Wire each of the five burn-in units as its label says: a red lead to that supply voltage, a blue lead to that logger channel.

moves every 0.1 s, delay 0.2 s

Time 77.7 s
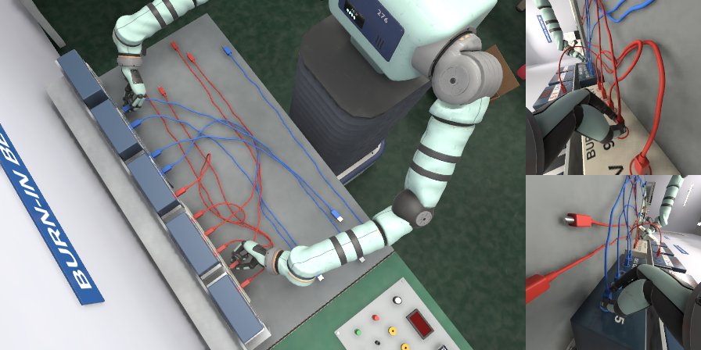C576 R408763369443565451564499424001t514530604i515551605m506538554e477720445 L487762257433562458553500415000t515470603i514453605m506463554e592723286

R492499495 L494500494
R491500495 L494500494
R492500496t502526487 L495501495
hold
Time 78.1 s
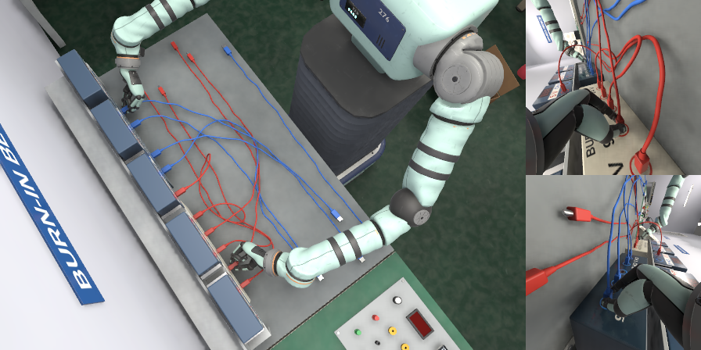C576 R407763368443565451565499424000t515532603i513553605m506537553e476719442 L486762256433561458553500415000t514470603i514452605m506463553e589722286

hold
R497500499t500519492i505477490 L499501498t501479491i504523489
R500500501t500507498i502492498 L502501500t500493498i501508497
R501500501t500499500i500501500 L502500500t500501500i500499500
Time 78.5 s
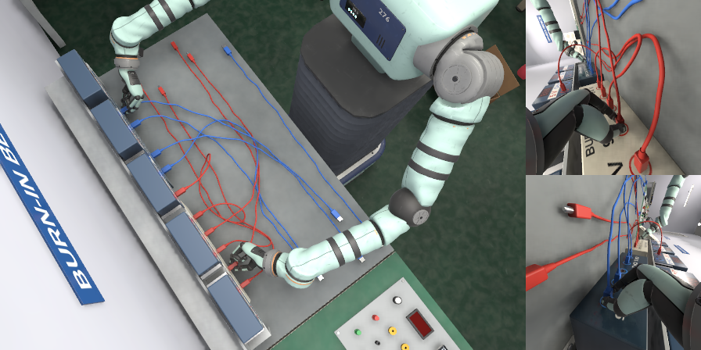C576 R406762368443565451565499424000t516533603i513553605m506537553e476718440 L486762256433561458553500415000t514470603i514452605m506463553e589722286

R501500501i500501500 L503500500t501501500
R501500501t501498500i500501500 L503500501t501502500i500499500
R504498503t500498500i500501500 L504498502t501502500i500499500
R511491508503498500500t500497500i500501500 L511493507500501499500t500506500i500495499m500500501
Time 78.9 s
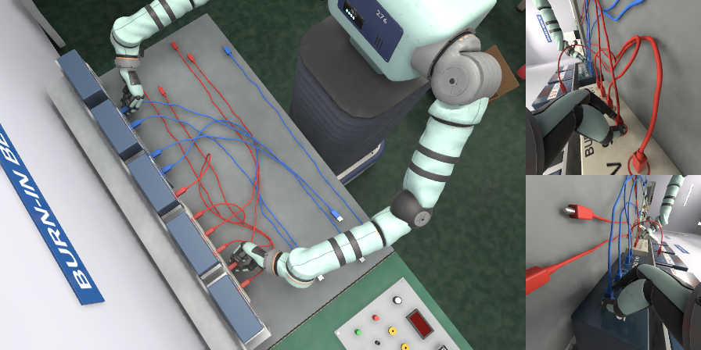C576 R406763368442565451564499423003t515531603i512556605m506537553e477719443 L486763256433562458553500415003t514472603i513449606m506463553e591723286

R520485514507496500500t500498500i500501500 L519487512500502497500t499505501i500494499m500502503
R530480520515497501500 L526483515501500494500m500501506
R538480525522501501500t499496500i500502500m500500502 L529483515502496490500t499503501
R544485528518510501500t498494501i500501500m500500505 L527487511503490489500m499500505
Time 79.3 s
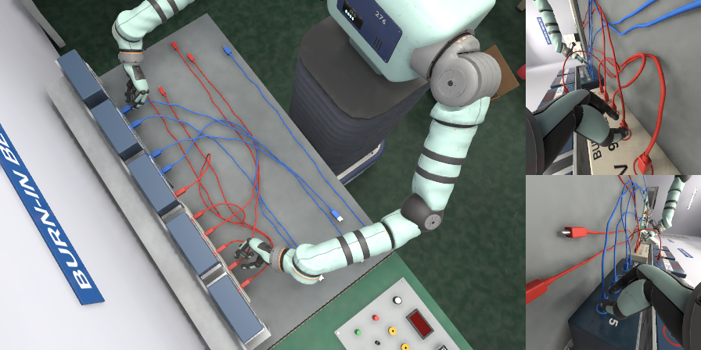C576 R412759373444569455567505426006t515528603i512557605m506537553e478720450 L492760260435564459552498415010t514476604i513444605m506464555e597722284

R546491528511518501500t498494501i500499500m500499507 L523491506503486490500m499500504
R545495527506523502500i500499500m499499506 L520493503503483492500
R542497526503525503500m499500502e521503531 L519495502503480494500
R540498524501526503500t499498500m500500502e526514522 L518497502502479495500m500499501e511506505
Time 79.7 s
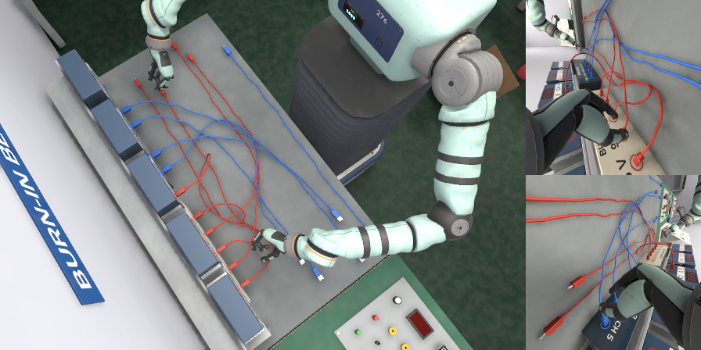C576 R431754386436575483551525418011t514523604i512558605m506537558e480712472 L504755263453574452565492424013t513478605i513442605m505464561e608715278

R537499522499527503500t499499500m500500502e529522515 L518497501502478497500e509512509
R533500520498528505500m500500502e532530506 L518497501501476499500
R529501518498529506500m500500502e535536497 L518499501501475499500
R526502516497530507500 L517500501500474500500
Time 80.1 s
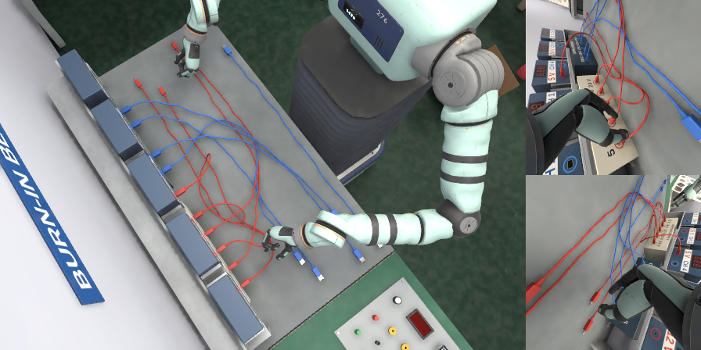C576 R447754397431572510514527405013t513521604i513558605m505536561e491717483 L512755264475578442585490449013t513479605i513442605m505463562e614717280

R526503516497531508500 L517501501499473501500
R534505521497531508500 L517501500497472502500
R541506527498530508500 L516502501496471502500
R541506528498526508500 L514505502495472502500
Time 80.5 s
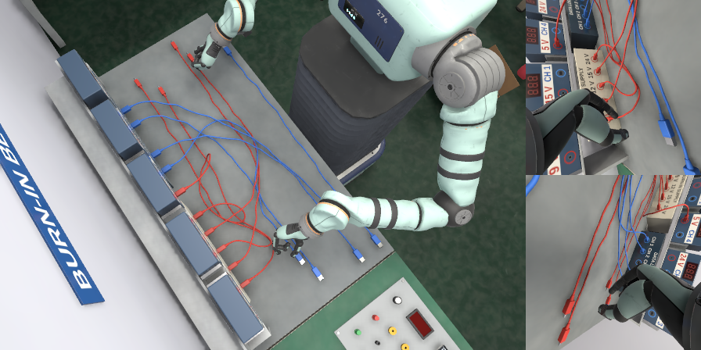C576 R459755405435566538468521408013t513521604i513558605m505536562e508733480 L520755263499577437599490486014t513479605i513442605m505463562e616725287

R537509525497522508500e548509500 L512509502493474501500
R529514519497518508500e536503502 L508514501492477501500
R519518512496514507500e526501502 L504519501491480500500
R510518506495509505500e516500502 L500520502489483499500
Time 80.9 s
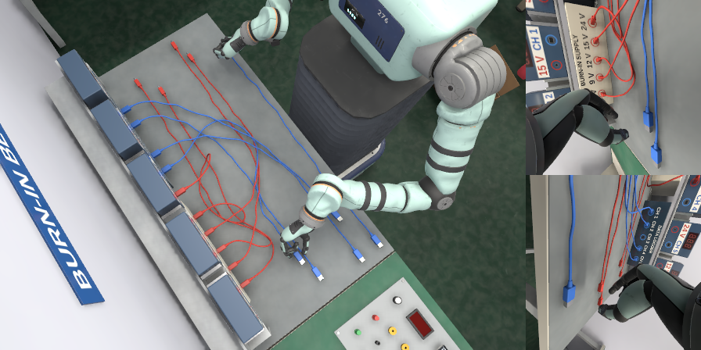C576 R476759417445561557435511425013t513521604i513558605m505536562e532741478 L527758263523572435596494527014t513479605i513442605m505463562e612736298

R504514503494506504500e508499502 L499516502489485499500
R502507501 L499508502493491499500
hold
R501499501 L500499501499500500500
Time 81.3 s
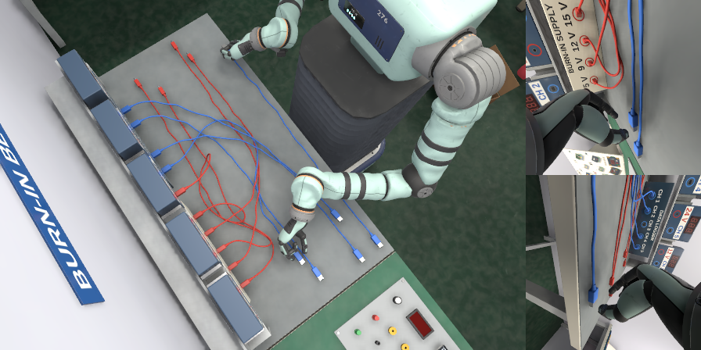C576 R480766419448561559425500434013t513521604i513558605m505536562e540741480 L528766263539563433587499550014t513479605i513442605m505463562e605742308

hold
L501499500
hold
hold
R501503500 L501502501500501500500
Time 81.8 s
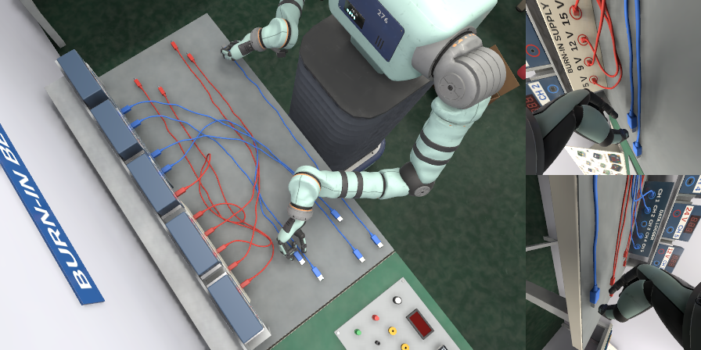C576 R480766419448562559425500434013t513521604i513558605m505536562e540741480 L528766263540561432586500551014t513479605i513442605m505463562e604742308

R501506500 L501506500
R500507500 L501508500500501500500
R500508500t500503500i500497500 L501508500t499497500i499501501
R501507501t500505500i500495500 L500506501t499495500i499503501
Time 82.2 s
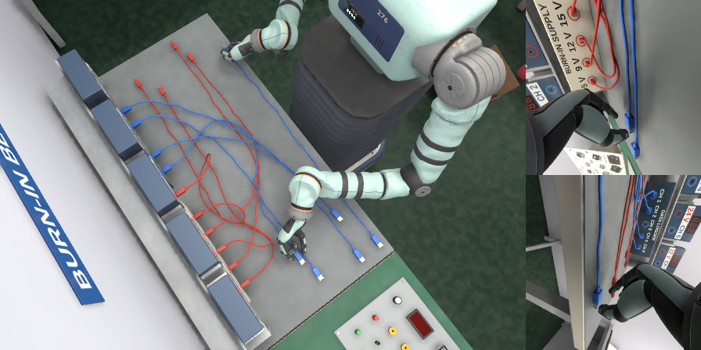C576 R480767419448562559425500434013t513521604i513558605m505536562e540741480 L528767263540561432587500550014t513479605i513442605m505463562e604742308

R501504501i500495500 L500504501t500495500i500504500
Rt500504500i501494500 Lt500495500i500507500
R500500500t500504500i501494500 L501500500t500495500i501507500
Rt500504500i501494500 Lt500495500i500506500
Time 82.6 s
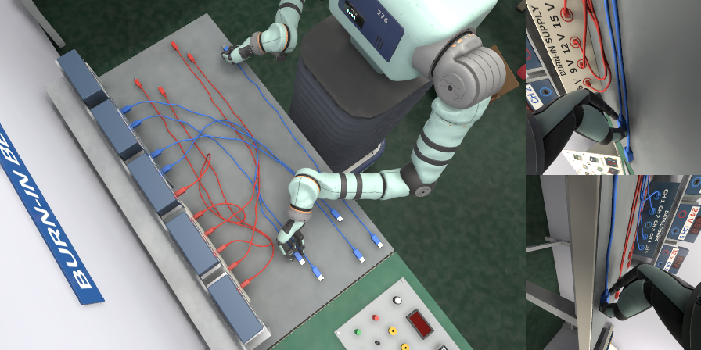C576 R480771419448561559425500434007t513525604i513554605m505536562e540741480 L528771263539561431587500550009t513475605i513444606m505463562e604742308

Rt500502499i500497499 Lt500498499i500503499
R501499501t501506498i501494497m500500498 L501499500t501493498i501508498
Rt501510497i501490496m500500497 Lt501488496i502513496m500500497
Ri502490496 Lt502486496i503515495
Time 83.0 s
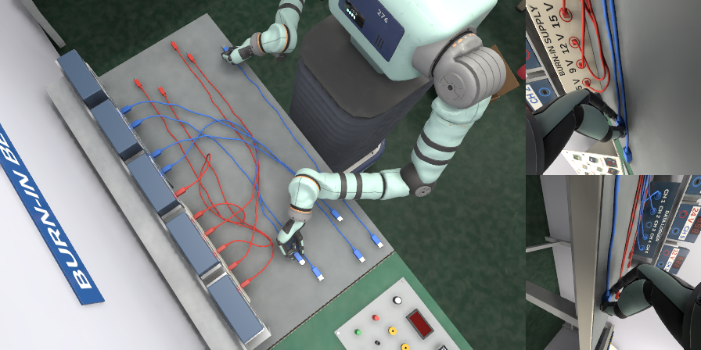C576 R480771419448562559425500434005t513526605i513551606m505536562e540741480 L528771263539561431587500550005t512473605i513448606m505463562e604742308

Rt501511497m500500497
R500491499501499497500t501510497m500500497 L501492501500501500500t502487496i502513495m500500497
R498479498503497492500t501509497i501491497 L501480501501503500500i501513496
R490472491504491490500m500500497e484504491 L500465501502506499500t502488497i501512496m500500497
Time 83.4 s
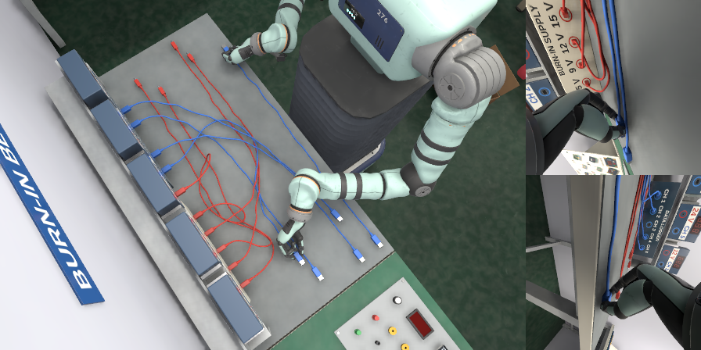C576 R480772419448562559425500434003t513527604i513550605m506536559e540741480 L528771263539561431587500550003t512472605i514450606m505463559e604742308

R480473478505483489500i501492498e467504487 L497453503502509499500
R471478468506477490500m500500497e454502484 L491450507502514499500m500500498
R467484462506472492500e445495485 L485453511502522498500m500500498
R470488463506470493500e444487492 L482460513501527498500
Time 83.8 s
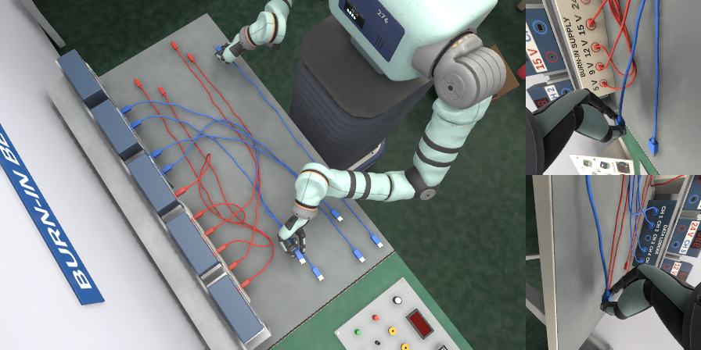C576 R474761412448566554440516422003t513527604i513550605m506537556e533743476 L526755264532563429592498539004t512472605i513450606m505463556e606741306

R478490469506469494500t501508498m500501498e449481499 L482466514501529499500m500500498
R487493474505469495500e456477505 L482471514502528500500
R490495477504470496500 L481474514502527500500
R489496475503471498500 L480477515501528500500
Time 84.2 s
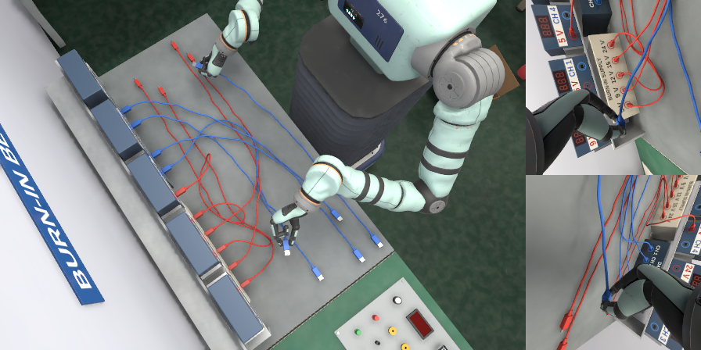C576 R461757396434567534482530406004t513527604i513550605m506537553e510738472 L517739270503564423600495500004t512472605i513450606m505463554e607734296

R486498472502471498500 L478481515501528500500
R482500468500471498500 L476486515502527500500
R476501463499471499500 L474491515502527500500
R471503460497473499500e472482476 L472495516503527501500
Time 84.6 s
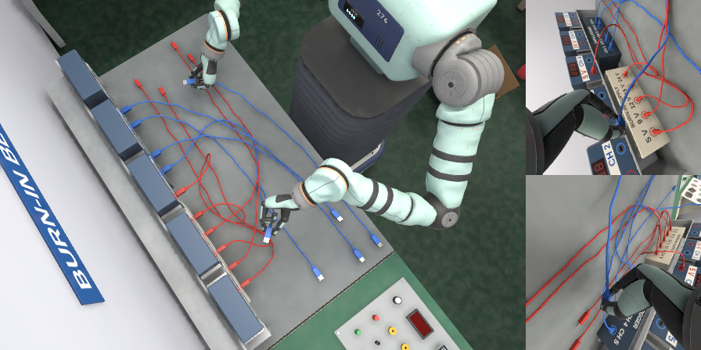C576 R455755383427568506525534409004t513527604i513550605m506538553e494727472 L507730277473565429591494460004t512472605i513450606m505463554e607724285

R468504458495475498500e475487469 L471500515503527501500
R468506459490480496500e482493468 L469504513504525502500
R470509463482488494500e494504471 L466506509505522504500
R473510471479496493500 L466506503505517505500
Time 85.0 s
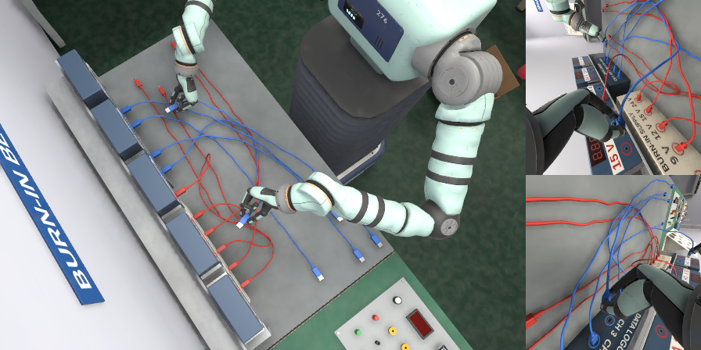C576 R442757364433569474559529424004t513527604i513550605m506538553e481719462 L494730284447567448568496427004t512472605i513450606m505463554e602716279

R477510479482502494500 L469506496504509505500
R483508485488504496500 L476504492503504503500
R488505490493503498500 L483503493
R494503494 L491502496501500501500
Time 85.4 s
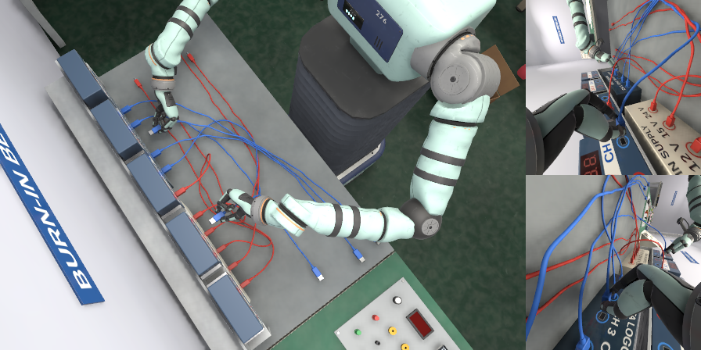C576 R432761352441566454564505424004t513527604i513550605m506538553e480722450 L480732285434566463552505415004t512472605i513450606m505463554e591714279

R499501498499501500500 L497500499
hold
R501499501
hold
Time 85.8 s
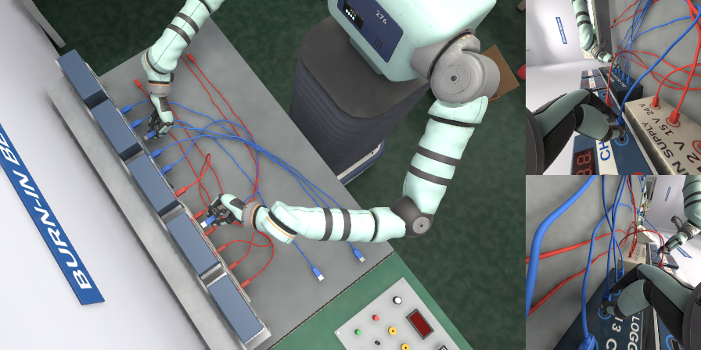C576 R428762349440564451562498422004t513527604i513550605m506538553e481724445 L475733283433566466551507414004t512472605i513450606m505463554e587714280

hold
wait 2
Rt502508498
hold
R499498500499498501500 L499498499498500499500
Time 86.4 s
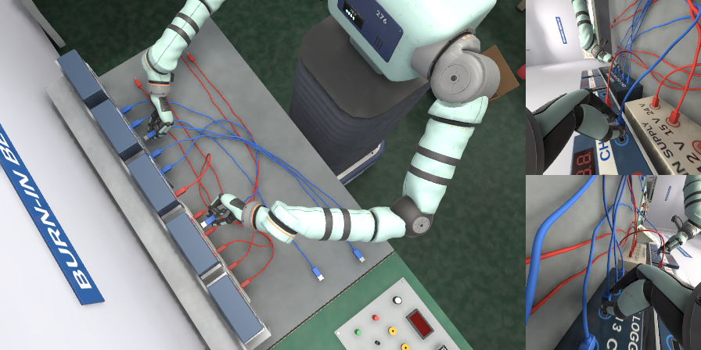C576 R428762349440564451562499422004t513527604i513550605m506538553e481724445 L475733283433566466551507414004t512472605i513450606m505463554e587714280

R497498499499496501500 L497497497496500497500
R497498498 L497497498
R497498498 L497498498
R498498498 L498499498
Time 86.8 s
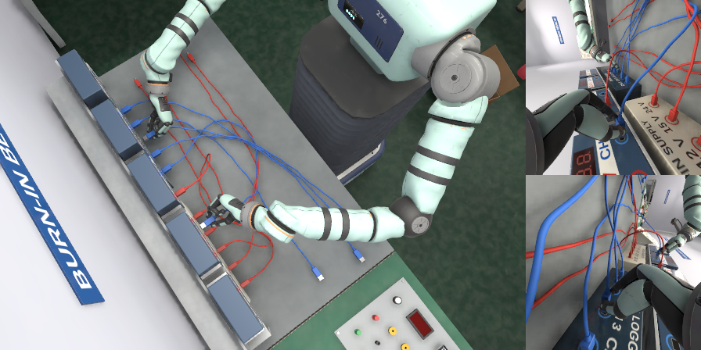C576 R427762348441563449565498424004t514527604i513550605m506538553e481724444 L474733282434566464551503414004t512472605i513450606m505463554e585712280

R498497498 L498498498
R498498499 L498498499
hold
hold
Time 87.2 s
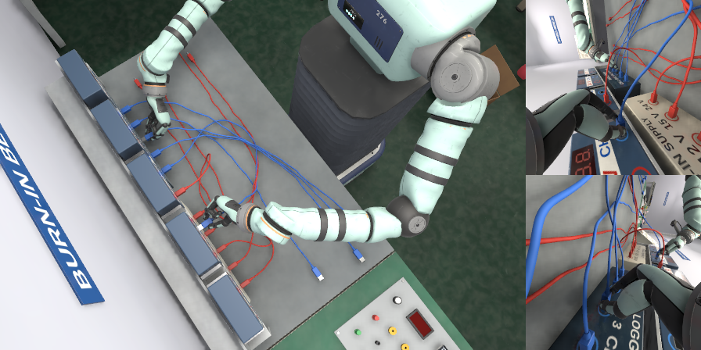C576 R426762347442563449565498424004t515528604i513550606m506538553e480724442 L473733281435566463551503414004t512472605i513450606m505463554e584712280

R502498500
R505497501t498507498
R504498502
Lt500488496i502511496m500499499
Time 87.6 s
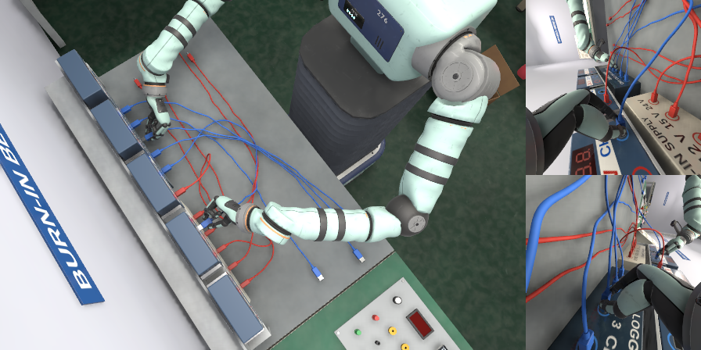C576 R426762347442563449565498424004t515528604i513551606m506538553e480724442 L472733281435566463551503414004t513472605i513450606m505463554e583712280

R500498500
R499498499
R498498498
R498498498
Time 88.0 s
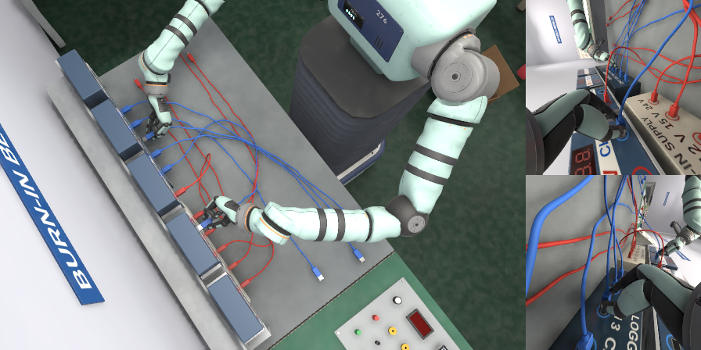C576 R427762348442563449565498424004t513527604i513550606m506538553e480724443 L472733281435566463551503414004t513472605i513450606m505462553e583712280

R499498499
hold
hold
hold
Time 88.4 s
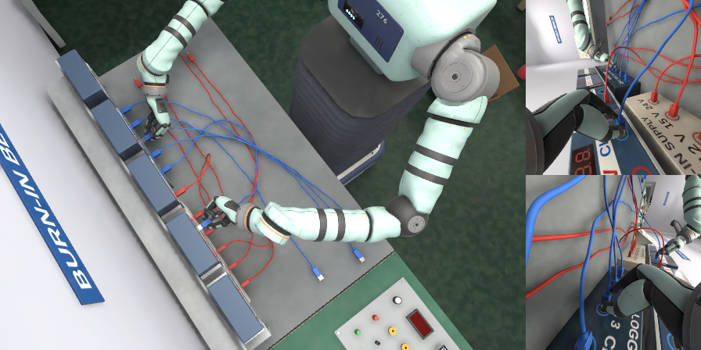C576 R426762347442563449565498424004t514527604i513550606m506538553e480724442 L472733281435566463551503414004t512472605i514450606m505462553e583712280

R498500499t501515495i503484494m500500501 L499499499t502481493i503519493m500501501
R497500499t502525489i505475487 L498499498t503471487i505528486
R496500498t503529486i506471484 L497500497t504468483i505532482
R494500496t503530485i505470483 L496500496t504468483
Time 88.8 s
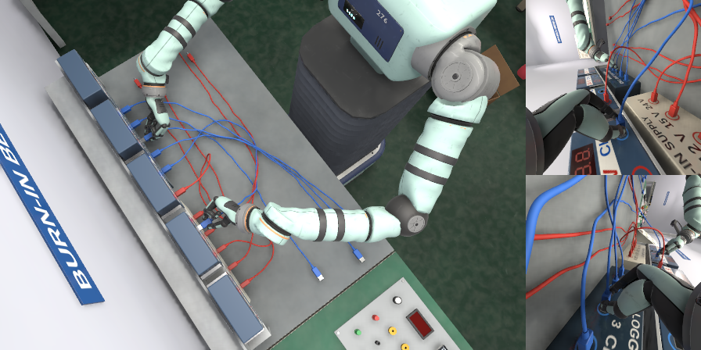C576 R426762347442563449565498424003t514528604i515550606m506538553e480724442 L472733281435566463551503414003t513472605i515450606m505462553e583712280

R493500496 L494500495m500499499
R493500496m500500499 L494501494t504469484
R492500495t502528486 L494501494
R491501495 L493501493
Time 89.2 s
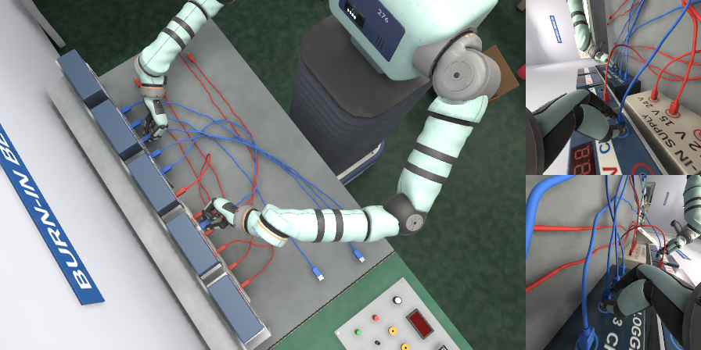C576 R424762346442563449565498424002t515529604i513550605m506538553e480723439 L471733280435566463551503414002t513470604i514450606m505462553e581711281

R491501495 L492502493
R491501494 L492502493
hold
hold
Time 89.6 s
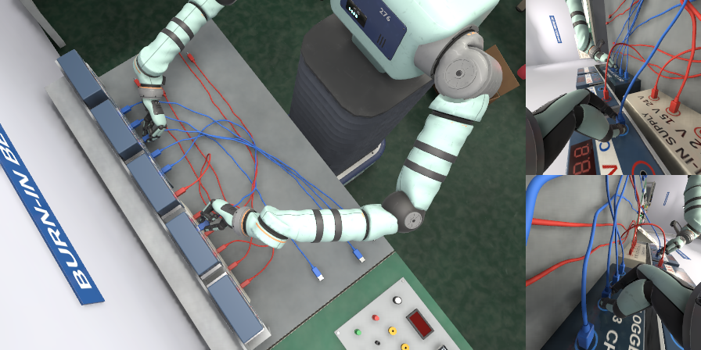C576 R423762346442563449565498424001t517530603i513550605m506538552e479723437 L470733279434566464551503414002t514470604i514450606m505462553e580711281

hold
R497502499t499515495i503483494 L500502497t500484494i502518493
R500502501t500499500i500499500 L503502500t500501500i500501500
R501501501i500501500 L503501500i501500500
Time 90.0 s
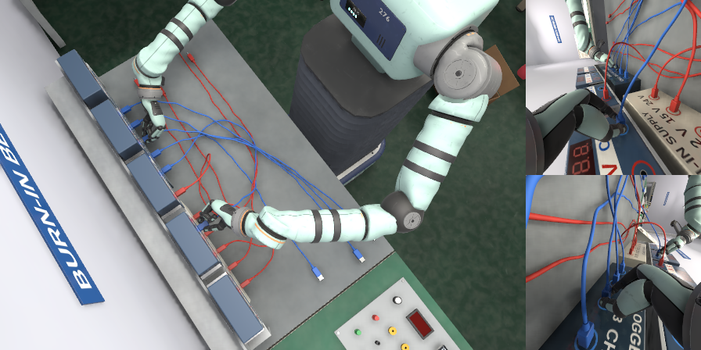C576 R423762345442563449565498424001t517530603i513550605m506538552e479722436 L470733279435566463551503414002t514470604i514449606m505462553e579711281

Rt500498500i499501499 Lt501502500i501499500
R502499501t501498500i500501499 Lt501502500i500500499
R504498502500500501500t501497500i500501500 Lt501503500i500499499
R507499505499503502500i500502500 Lt500506500i500496499m500501503
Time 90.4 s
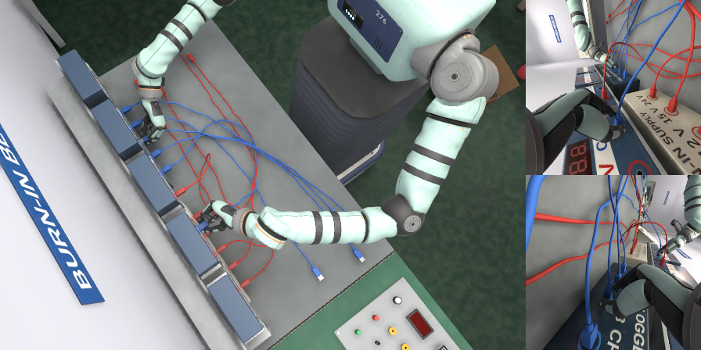C576 R423763345442563449565498424005t517528604i513554606m506538552e480723438 L470734279435566463551503414006t514472604i514446607m505462553e581711281

R511500507498505503500t500498500 Li499497499m500502506
R514500508498506504500 Lt499504500m500502506
R514500508498506504500t499499500m500500502 Li499500500m500501506
R509499505t497499501m500499505 Lm500500502
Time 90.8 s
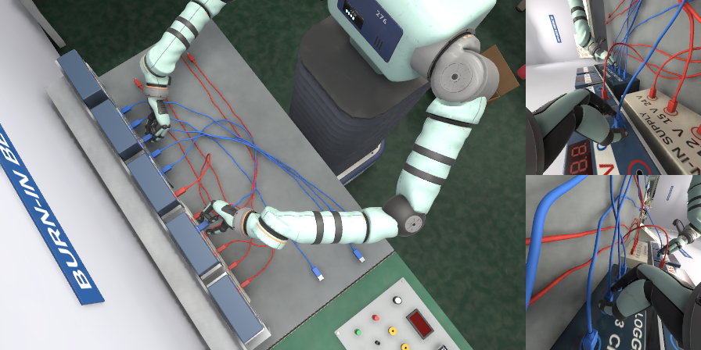C576 R426763347437560451561499421008t518525604i513556606m506538552e481725443 L471734279435566463551503414012t514477604i513443605m505463557e582711281

R504499501500501501500t496498501m500498506 Li500501500m500500502
Rm500499506 Lm500500502
R501498500t498499500 Li500501500
Rt498502500i500497500m499501504
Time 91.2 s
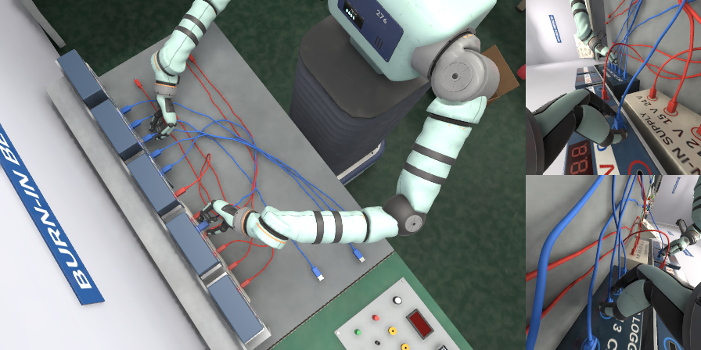C576 R429764349433558453557500418009t515524604i513556606m506536557e484727448 L471734279435566463551503414012t513478604i513442605m505464560e582711281

R502498501t499505500i500495500 Lm500499501
R503498500i500494500
Rt499504500i500494500m500500501
R500498499t499504500i500495500
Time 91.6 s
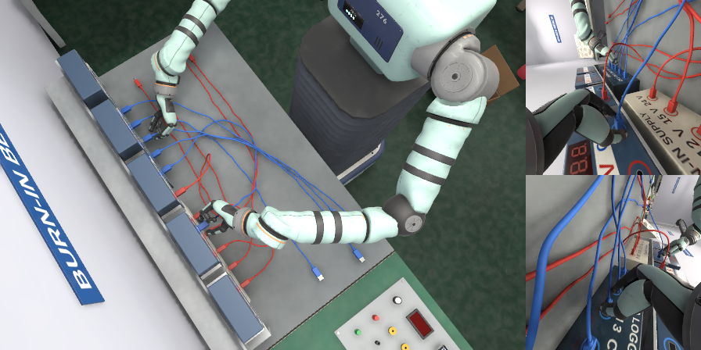C576 R429764349433558453557500418006t513526604i513553606m505537562e484727448 L471734279435566463551503414012t513478604i513443606m505464562e582711281

Rt500501500i500498500
R499498500t501505499i501494498m500500499
R498498500t501510496i502488495m500500497
R496498499t502516494i503483493
